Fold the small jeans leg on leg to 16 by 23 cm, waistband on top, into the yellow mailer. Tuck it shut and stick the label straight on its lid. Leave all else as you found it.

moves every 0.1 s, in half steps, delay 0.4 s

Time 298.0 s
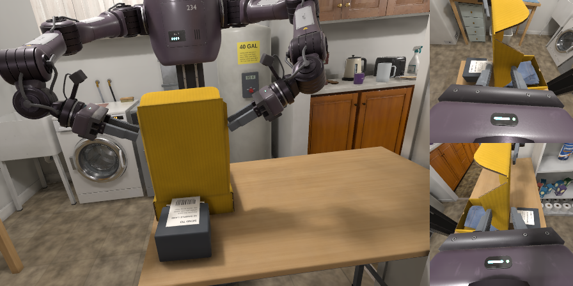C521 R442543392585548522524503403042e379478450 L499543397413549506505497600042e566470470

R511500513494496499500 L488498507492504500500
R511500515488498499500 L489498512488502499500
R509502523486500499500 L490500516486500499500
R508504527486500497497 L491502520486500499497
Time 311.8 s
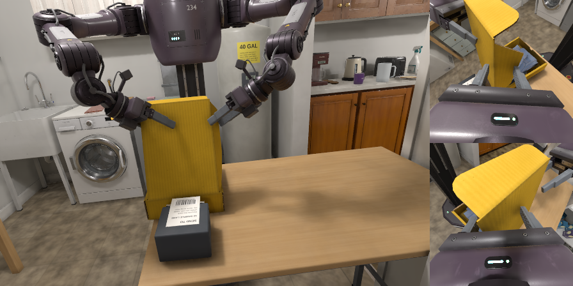C521 R453548420565560546572471437083e374472452 L489547419421558519544533583054e570466473

L487500503
L487498503
L489498503
L489498503500498500497
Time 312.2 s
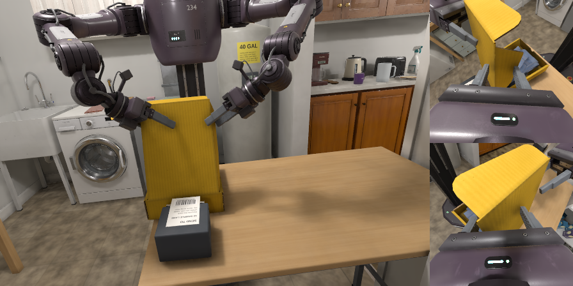C521 R453548420565560546572471437083e374472452 L487547419420557519544533584054e570467472

L489498503
L489500503500500500496
L487500503
L489498501
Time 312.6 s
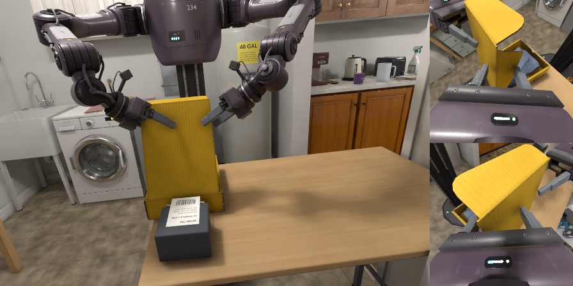C521 R453548420565560546572471437083e374472452 L485547419420557519544533584057e569468472

L491498502
hold
hold
hold
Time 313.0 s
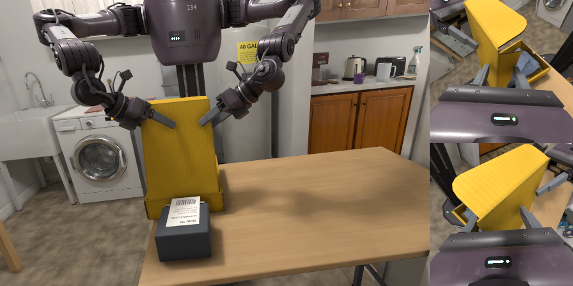C521 R453548420565561546572471437083e374472452 L483548419421558519544532584053e568468471

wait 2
R499504512494500499500 L497504512494498500500
R499510520488500499500 L497508520489498501500
R498512524486500499500 L496510524487500501500
R498512524488500499500 L496510524486500499500
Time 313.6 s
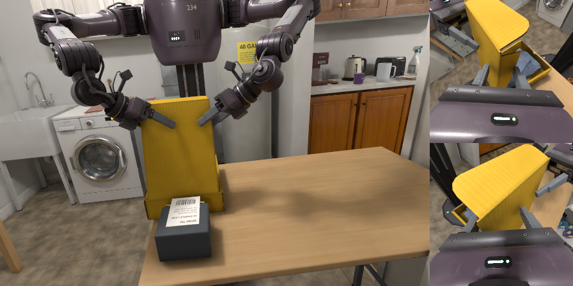C521 R453548420565560546572471437083e374472452 L482548419421558519544532584053e568468471

R499512522488500499500 L497510522486500499500
R499514520486500499500 L497510520486500499500
R499514520486500499500 L497512520488498499500
R499514520488500499500 L497512520487498501500
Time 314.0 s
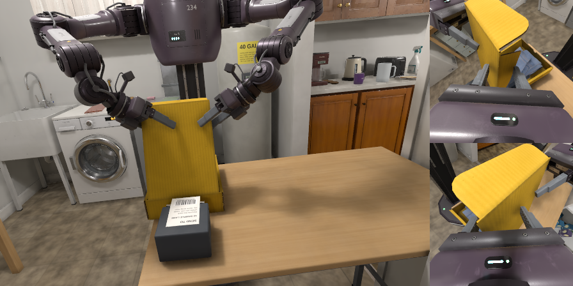C521 R452550422566563541571466439083e369474455 L482549422420559516544538582053e571469474

R499516520488498499500 L499512520487500501500
R499516520488498499500 L499514520488500499500e505500503
R499516520488500499500 L498514518488500499500
R499516520487500501500 L496514517485500500500
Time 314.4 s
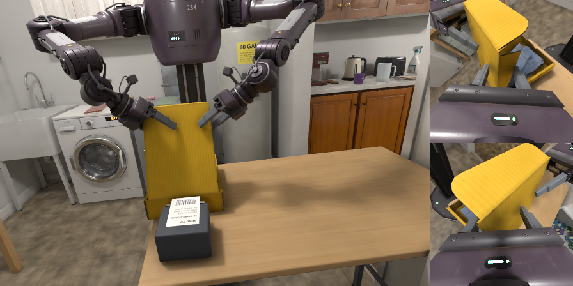C521 R452553426566566535571459442083e363475460 L481552426421561509544545577053e574469477

R500516518485500500500 L498514518485500500500
R501516519486500499500 L500514518488500499500
R500518518488498499500 L498514518488498499500
R500518518488498499500 L498514518487498501500
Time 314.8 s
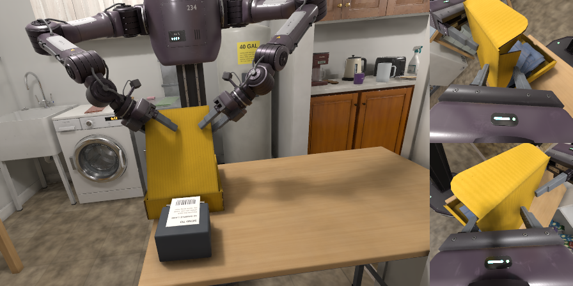C521 R452556430567569529571454446083e358477464 L481555430422562504545552573054e577469480

R500518516488500499500 L498514516487500501500
R500518516487500501500 L498516516488500499500
R500518516487500501500 L498516516486500499500
R500520516488500499500 L498516516485500500500
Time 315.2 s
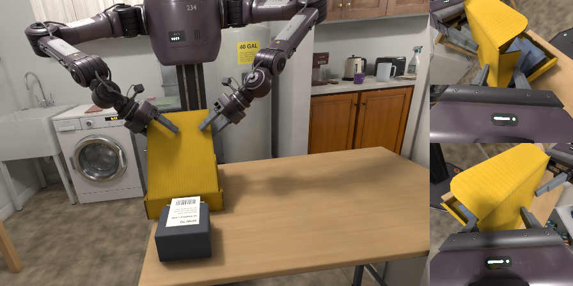C521 R451560434567571521570448451083e355478467 L481559434422563497545559567053e579471483

R500520516488500499500 L498518516487500501500
R500520515485500500500 L499518514488500499500
R500520515485498500500 L497518514488500499500
R501520513488498499500 L497518514487498501500
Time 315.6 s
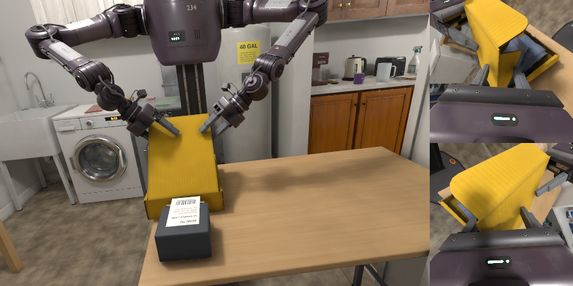C521 R451564437568572514570443457083e352479471 L481562437423563491546565561053e580473485

R501520513488500499500 L499518512487498501500
R501520513487500501500 L499518512488500499500
R501520513487500501500 L499518512486500499500
R501520513486500499500 L497520512485500500500
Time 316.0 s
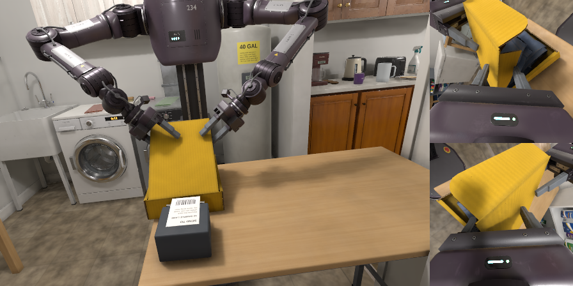C521 R451569439568573507570439463083e350480474 L480567440423562485546570554054e581476487

R501522511486500499500 L497520512487500501500
R501522511488500499500 L499520512488500499500
R502522509488500499500 L498520510488500499500e498522508
R500520508487500501500 L498518510487500501500e499526512
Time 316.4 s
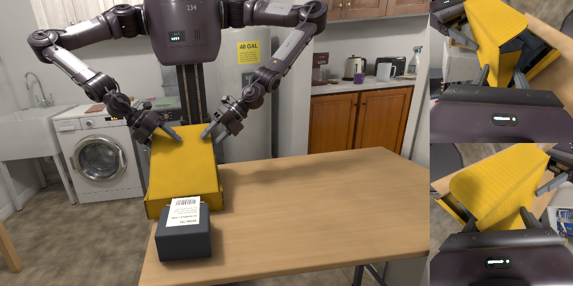C521 R451573442569573500569435469083e349482476 L480571442424561479547575547053e582479488

R501512504 L499510506
hold
hold
L517494504
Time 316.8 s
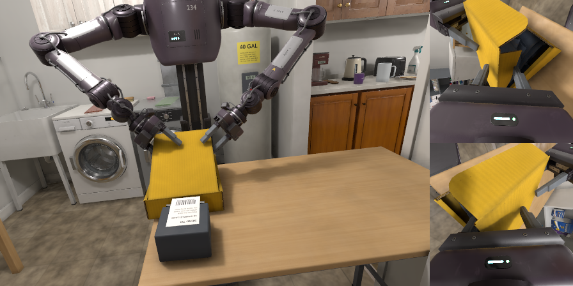C521 R451578443570572493568431475083e348484479 L480576444424559473548579539054e582483490

L535490507
L541490510
L536490511
L528490513
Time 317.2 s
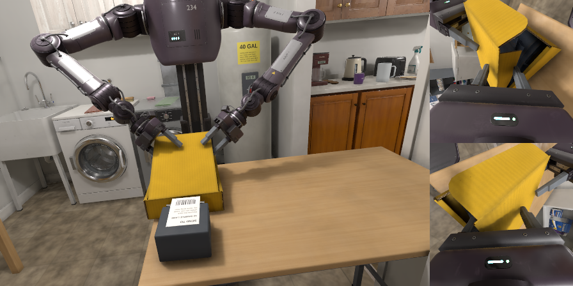C521 R451580444569571491568431477083e348485479 L480577445424558471547580537053e582485491

L517492515500500500489
L507492520500496500500
L499490529500494500479e511506530
L494490542500494500500
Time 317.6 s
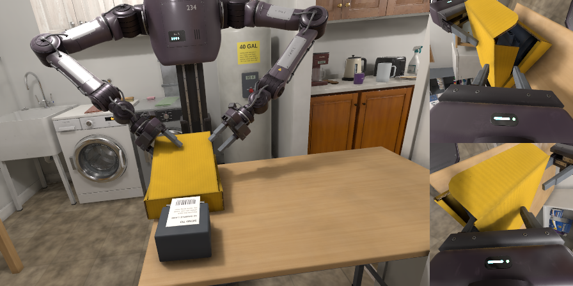C521 R451580444569571491568431477083e348485479 L488575446424558471547580537053e586481497

L491490551500494500481
L489490559500492500500
L488490563500492500489
L489490561500492500500
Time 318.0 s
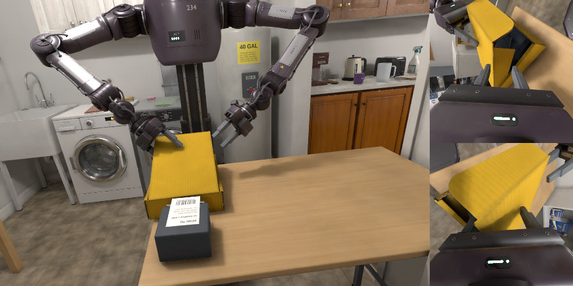C521 R451580444569572491568431477083e348485479 L490573451425558469546580538040e588480502

L487492552500492500490e505508528
L486494540500494500500e503510521
L487494526500494502500
L486494513
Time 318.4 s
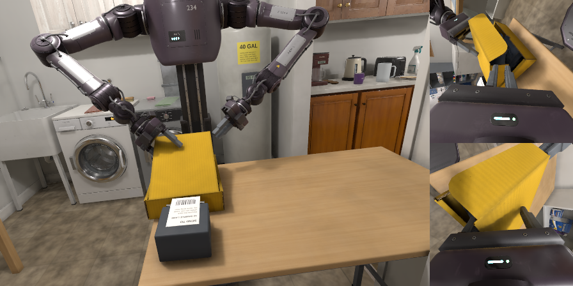C521 R451580444569572491568431477083e348485479 L488571463427558465544580541010e591481509

L480496505
L471498501
L463498499
L457496498
